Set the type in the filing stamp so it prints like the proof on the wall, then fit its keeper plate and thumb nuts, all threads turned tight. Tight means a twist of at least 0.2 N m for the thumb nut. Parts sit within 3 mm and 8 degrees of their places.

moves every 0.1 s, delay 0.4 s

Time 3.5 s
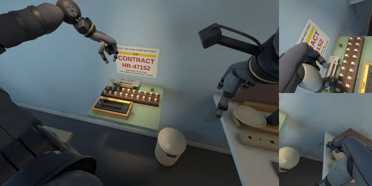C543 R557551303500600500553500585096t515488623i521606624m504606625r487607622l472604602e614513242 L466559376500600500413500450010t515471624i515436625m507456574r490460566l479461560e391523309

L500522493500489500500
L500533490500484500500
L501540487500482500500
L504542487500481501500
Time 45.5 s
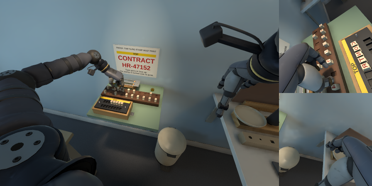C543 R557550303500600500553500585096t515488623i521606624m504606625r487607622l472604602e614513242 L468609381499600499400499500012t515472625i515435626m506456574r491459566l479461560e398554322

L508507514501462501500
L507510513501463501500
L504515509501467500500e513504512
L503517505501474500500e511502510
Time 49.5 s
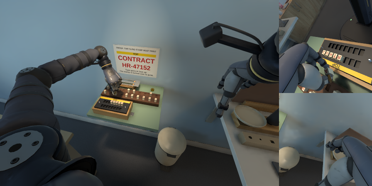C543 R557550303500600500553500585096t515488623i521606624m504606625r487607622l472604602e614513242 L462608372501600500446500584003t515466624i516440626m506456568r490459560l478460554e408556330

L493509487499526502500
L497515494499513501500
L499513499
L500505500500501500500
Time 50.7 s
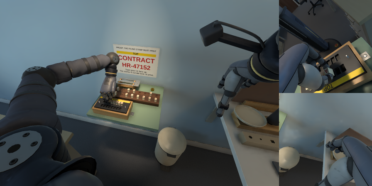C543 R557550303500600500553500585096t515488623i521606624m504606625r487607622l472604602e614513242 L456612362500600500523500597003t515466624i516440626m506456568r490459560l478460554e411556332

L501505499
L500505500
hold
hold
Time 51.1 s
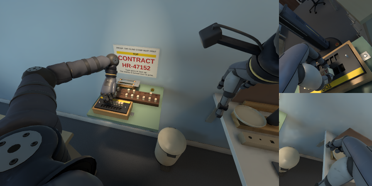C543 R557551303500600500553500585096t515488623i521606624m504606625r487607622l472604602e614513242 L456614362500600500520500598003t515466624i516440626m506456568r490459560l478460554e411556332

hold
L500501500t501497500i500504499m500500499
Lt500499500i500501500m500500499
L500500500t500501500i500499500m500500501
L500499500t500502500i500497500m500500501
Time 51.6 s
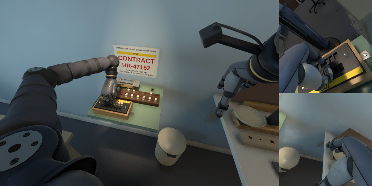C543 R557550303500600500553500585096t515488623i521606624m504606625r487607622l472604602e614513242 L456616362500600500521500598003t515466624i516440626m506456568r490459560l478460554e411557332

L500498500t500503500i500495500
L500495500500499500500t500504500
L502488500500495500500t500502500i499496500m500500502r500500502l500500502
L504483501500488501500t500501500i499498500r500500503l501501503
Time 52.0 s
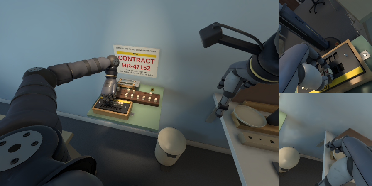C543 R557550303500600500553500585096t515488623i521606624m504606625r487607622l472604602e614513242 L456616362500600500521500598005t515468625i516440626m506456568r490459560l478460554e411557332

L512487504500476501500m500500502r500499503l501501504
L521493507500465500500m500500502r500500502
L524498508500458500500m500500502r500500502l500500502
L524499508500455500500m500500502e490498493
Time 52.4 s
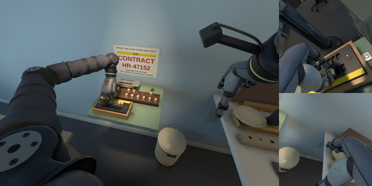C543 R557550303500600500553500585096t515488623i521606624m504606625r487607622l472604602e614513242 L457612362500600500515500599011t515471625i515435626m506456569r490459561l478460555e411556332

L523500508500453499500m500500502r500500502l500500501e485496490
L522500508501453499500r500501501e481497486
L520500507501453500500m500500502r500501501e480497485
L520500507500453500500r500501501e480495484
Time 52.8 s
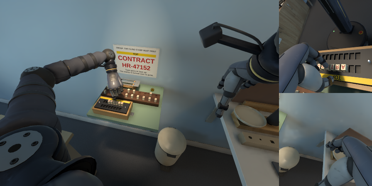C543 R557551303500600500553500585096t515488623i521606624m504606625r487607622l472604602e614513242 L466610365499600500461500592011t515471625i515434626m507456572r490459564l479461559e410556332

L521500507501453499500i500501500e482495485
L520499507501454499500
L519499506501458499500
L517500505501462500500
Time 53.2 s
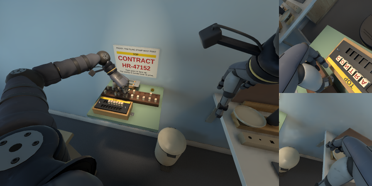C543 R557551303500600500553500585096t515488623i521606624m504606625r487607622l472604602e614513242 L475610369499600500410499543011t515471625i515434626m507456574r490459565l479461559e403555327

L517500505501464500500
L518500505501465499500
L518500505501465499500
L518503506500464500500
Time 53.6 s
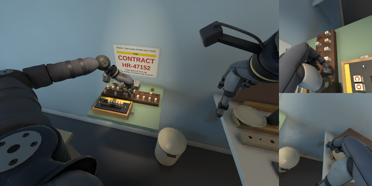C543 R557550303500600500553500585096t515488623i521606624m504606625r487607622l472604602e614513242 L484609372499600499402499478011t515471625i515435626m507456574r490460566l479461560e398553322

L520507507500462501500e525517519
L519512506501463501500
L512519503501468500500
L506517501500478500500
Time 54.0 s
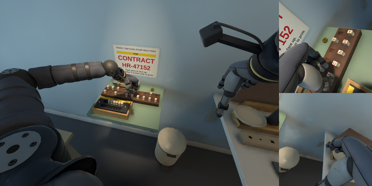C543 R557550303500600500553500585096t515488623i521606624m504606625r487607622l472604602e614513242 L492610374500600500428500431011t515471625i515435626m507456574r490460566l479461560e400553324

L501509500500489500500
hold
hold
hold
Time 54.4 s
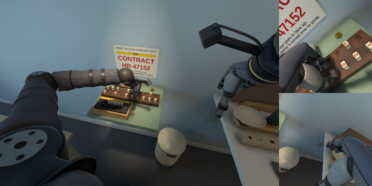C543 R557551303500600500553500585096t515488623i521606624m504606625r487607622l472604602e614513242 L498616376500600500471500404011t515471625i515435626m507456574r490460566l479461560e411560332

L501508499500501501500t500494500i500507500
L501514499
L500510500t500494500i501507500
Lt500499499
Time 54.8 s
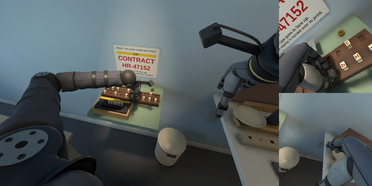C543 R557551303500600500553500585096t515488623i521606624m504606625r487607622l472604602e614513242 L498617376501600500476500403011t515471625i515435626m507456574r490460566l479461560e413562333

Lt500495498i501507498m500500499r500500499l500500499
Lt501493498i501508497m500500497r500500497l500500497
Ll501500497
Lm500500497r500500497
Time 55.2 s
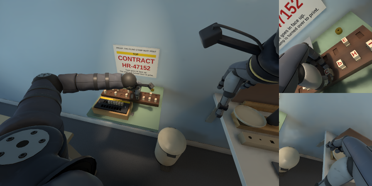C543 R557551303500600500553500585096t515488623i521606624m504606625r487607622l472604602e614513242 L499621376500600500475500403004t515467625i515440626m507456574r490460566l479461560e414563333

L500497500m500500497r500500497l501499498
L500489500499502500500m500500497
L499481500500506500500
L496478498500517500500m500500497r500499498l500499498
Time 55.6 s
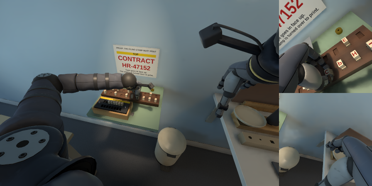C543 R557551303500600500553500585096t515488623i521606624m504606625r487607622l472604602e614513242 L499621376500600500476500403003t515467625i516441626m507456572r490460563l479461557e414563333

L492478497500529500500
L485481496500535499500
L481488495499537499500
L480493495499537499500
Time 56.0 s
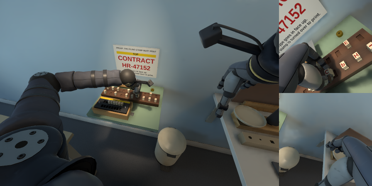C543 R557551303500600500553500585096t515488623i521606624m504606625r487607622l472604602e614513242 L498615376499600500468500405003t515467625i516442626m507456569r490460561l479460555e413562332

L481496495500537499500
L481498495500537499500
L481499495500537499500
L481500495500538499500
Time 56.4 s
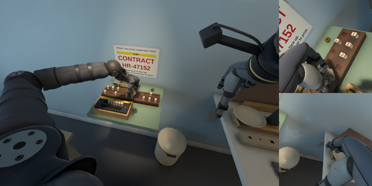C543 R557551303500600500553500585096t515488623i521606624m504606625r487607622l472604602e614513242 L492609374499600499424499435003t515467625i516442626m507456567r490459559l479459554e402556326

L481501494500540500500
L481501494499541500500e511503510
L480500494499542500500e514503512
L480500494500542500500e516502514
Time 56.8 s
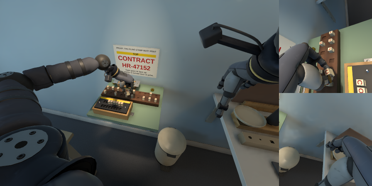C543 R557551303500600500553500585096t515488623i521606624m504606625r487607622l472604602e614513242 L483608372500600500401500485003t515467625i516442626m507456567r490459559l479459554e397555322

L480501494500542501500e518505514
L479500494500542501500e518504514
L478501493499542501500
L477500493500542501500
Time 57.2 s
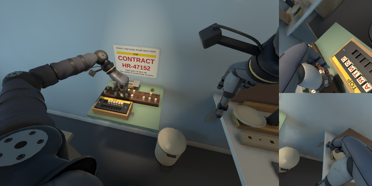C543 R557551303500600500553500585096t515488623i521606624m504606625r487607622l472604602e614513242 L474608369501600500411500546003t515467625i516442626m507456567r490459559l479459554e401556325

L476500493500542501500
L475501493500540502500
L476503493500536502500e501489502
L480506494500529502500e498484500
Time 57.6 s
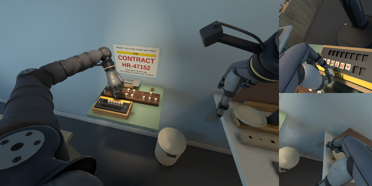C543 R557550303500600500553500585096t515488623i521606624m504606625r487607622l472604602e614513242 L465607366501600500457500590003t515467625i516442626m507456567r490459559l479459554e408557330

L488512496500517501500e499492500
L496514498500507501500e502502501
L499508500
hold
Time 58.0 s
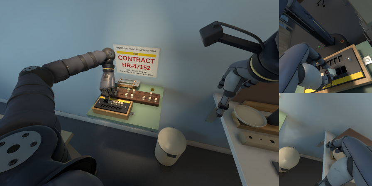C543 R557550303500600500553500585096t515488623i521606624m504606625r487607622l472604602e614513242 L454608364501600500513500599003t515467625i516442626m507456567r490459559l479459554e410555331

hold
hold
hold
hold
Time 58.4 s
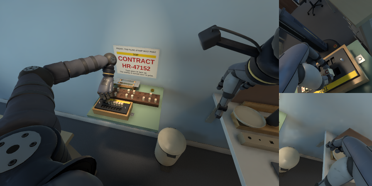C543 R557551303500600500553500585096t515488623i521606624m504606625r487607622l472604602e614514242 L452614363500600500523500597003t515467625i516442626m507456567r490459559l479459554e409555331

L501501500
L501502500500501500500
L501503500
L500504500
L500505500
L500505500
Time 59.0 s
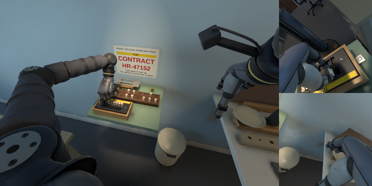C543 R557551303500600500553500585096t515488623i521606624m504606625r487607622l472604602e614514242 L453614363500600500523500597003t515467625i516442626m507456567r490459559l479459554e410555331

L500505500
hold
L500501499
hold
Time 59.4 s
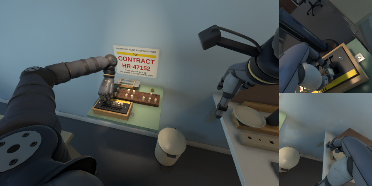C543 R557551303500600500553500585096t515488623i521606624m504606625r487607622l472604602e614514242 L453616363500600500524500597003t515467625i516442626m507456567r490459559l479459554e410556332

L500500500
Lt501494499i501505499
L500501500t500498500i500502500
Lt500501500i500499500
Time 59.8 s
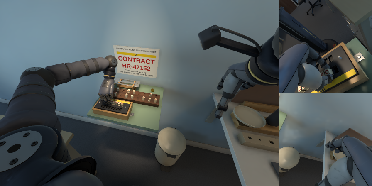C543 R557551303500600500553500585096t515488623i521606624m504606625r487607622l472604602e614514242 L453617363500600500524500597003t515467625i516442626m507456567r490459559l479459554e410556332

Lt500502500i500498500
L500500500t500503499i500496499
L500498500t500504500i499495500
L500495500500499500500t500504500i499494500m500501503r500500502l500501502
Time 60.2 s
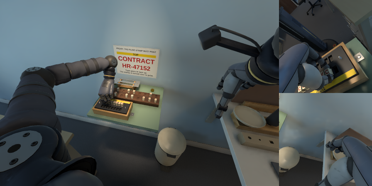C543 R557551303500600500553500585096t515488623i521606624m504606625r487607622l472604602e614514242 L453617363500600500524500597004t515467625i516441626m507456567r490459559l479459554e410556332

L501488501500495500500t500502500i499497500m500501505r500500503l500502503
L503483503500488500500m500500505r500500504
L509486509500475500500t500499500m499500504r499499503l501501503
L515493515500464500500r500500502l500500502
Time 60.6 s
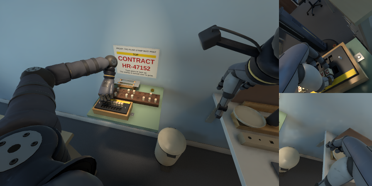C543 R557551303500600500553500585096t515488623i521606624m504606625r487607622l472604602e614514242 L453616363500600500524500597010t515471625i515437626m507456567r490459559l479459554e410556332

L518498517500457500500m500500502r500500502l500500502e500499501
L517500517500454500500l500500502e494497497
L516499516500453500500
L515499514501453500500r500501501
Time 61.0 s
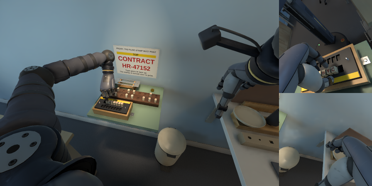C543 R557551303500600500553500585096t515488623i521606624m504606625r487607622l472604602e614514242 L456611366500600500495500600011t515472625i515435626m506457572r490459564l479461557e410555332

L515500514501453500500
L515500514501453499500
L514500514501453499500
L514500514501454499500
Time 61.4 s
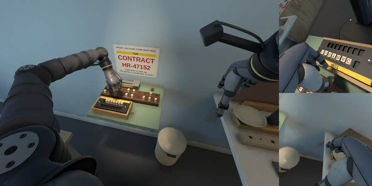C543 R557550303500600500553500585096t515488623i521606624m504606625r487607622l472604602e614513242 L463609373499600499432500573011t515471625i515435626m507457574r490459565l479461560e408554331

L514500513501456500500
L514500512501458500500e491494492
L514500512501461500500e495493496
L514500512501463500500
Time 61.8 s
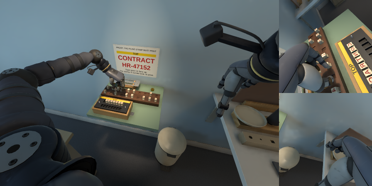C543 R557550303500600500553500585096t515488623i521606624m504606625r487607622l472604602e614513242 L470609380499600499401499510011t515471625i515435626m507457574r490460566l479461560e400553324

L513501512501464500500
L513504512501464500500
L514507512501464500500
L512512510501467501500e517509514
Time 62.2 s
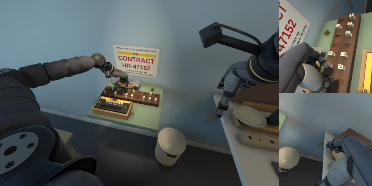C543 R557551303500600500553500585096t515488623i521606624m504606625r487607622l472604602e614513242 L476610385499600499414499450011t515471625i515435626m507457574r490460566l479461560e397551322

L508517506501471501500e517511513
L504516502501479500500e513509509
L501508501501490500500
hold
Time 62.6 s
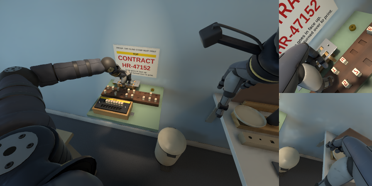C543 R557550303500600500553500585096t515488623i521606624m504606625r487607622l472604602e614513242 L481612391500600499453499412011t515471625i515435626m507457574r490460566l479461560e401552326

hold
hold
L501507499t500494500i501506500
L501513499500501500500
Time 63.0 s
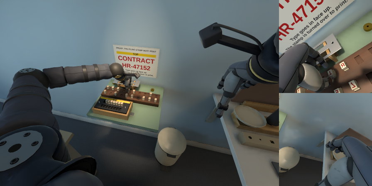C543 R557551303500600500553500585096t515488623i521606624m504606625r487607622l472604602e614513242 L483617392501600500476500403011t515471625i515435626m507457574r490460566l479461560e406556329

L500510499t500494500i501506500
Lt500494500i500506500
Lt500496499i500504499
Lt501494498i501506498m500500497r500500497l500500498
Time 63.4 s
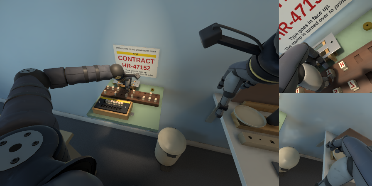C543 R557551303500600500553500585096t515488623i521606624m504606625r487607622l472604602e614513242 L483619392500600500476500403007t515469625i515437626m507457574r490460566l479461560e407556329

Ll501500497
L500499500t501491498i502509498m500500497r500500497
L500497500i501509498m500500497r500500497l501499497
L500489500500502501500
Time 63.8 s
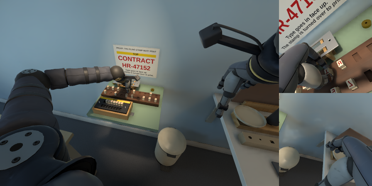C543 R557551303500600500553500585096t515488623i521606624m504606625r487607622l472604602e614513242 L483621392500600500475500403003t515466625i515440626m507457574r490460566l479461560e407557330

L500482499500506501500m500500497r500499498
L497478497500517500500l500499499
L493478495499529500500
L489482492499534499500r499499499l500499499
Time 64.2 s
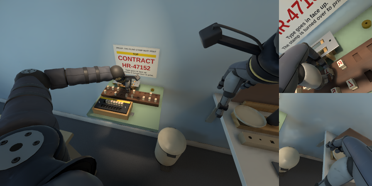C543 R557551303500600500553500585096t515488623i521606624m504606625r487607622l472604602e614513242 L483620392500600500475500403002t515465625i516441626m507456570r490460562l479461556e407557329

L487488490500535499500
L486492489500537499500
L485496489500538499500
L485498488500538499500
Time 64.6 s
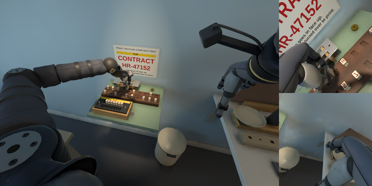C543 R557551303500600500553500585096t515488623i521606624m504606625r487607622l472604602e614513242 L481611390499600499446499416002t515466625i516441626m507456567r491459560l479459555e402554326

L485500487499540500500
L485500488499541500500
L486501488500542500500
L486501487500542500500e513502512
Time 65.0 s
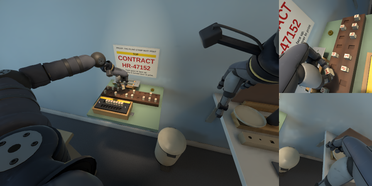C543 R557551303500600500553500585096t515488623i521606624m504606625r487607622l472604602e614513242 L474608385500600500409500458002t515466625i516441626m507456567r490459560l479459554e397552321

L485500487499542500500e516500514
L485499488499541501500
L485501487499541501500
L484501486499542501500
